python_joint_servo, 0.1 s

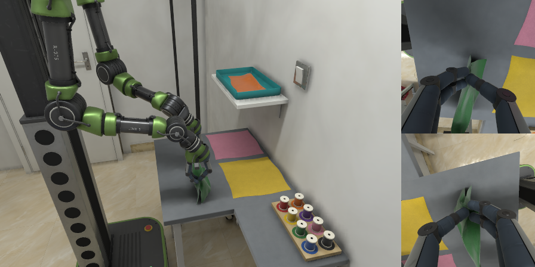R joints 3 -17 96 -5 -39 -172, 405 -245 115, 0 0 -100, -99 14 1, 0, tips 0 -7 143, 12 8 145, -12 8 145. L joints -45 1 79 -34 -54 -121, 418 -44 115, 0 0 -100, 100 1 0, 0, tips 0 5 143, 12 -7 145, -12 -8 145. Torso joints 845. Base. Camera 263 -1042 777, 17 85 -50, 98 -21 -3
right.servo_j([0.055, -0.296, 1.675, -0.087, -0.688, -3.007])
right.gripper.move(0.000)
right.move_thumb(0.000, -0.007, 0.143)
right.move_index(0.012, 0.008, 0.145)
right.move_middle(-0.012, 0.008, 0.145)
left.servo_j([-0.784, 0.019, 1.372, -0.599, -0.949, -2.106])
left.gripper.move(0.000)
left.move_thumb(0.000, 0.005, 0.143)
left.move_index(0.012, -0.007, 0.145)
left.move_middle(-0.012, -0.008, 0.145)
torso.move(0.845)
base.move(0.000, 0.000, 0.000)

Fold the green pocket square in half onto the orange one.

right.servo_j([-0.002, -0.303, 1.775, -0.113, -0.786, -2.964])
right.move_thumb(0.000, -0.003, 0.141)
right.move_index(0.012, 0.003, 0.143)
right.move_middle(-0.012, 0.004, 0.144)
left.servo_j([-0.751, -0.022, 1.512, -0.564, -1.034, -2.169])
left.move_thumb(0.000, 0.001, 0.141)
left.move_index(0.012, -0.002, 0.143)
left.move_middle(-0.012, -0.003, 0.143)
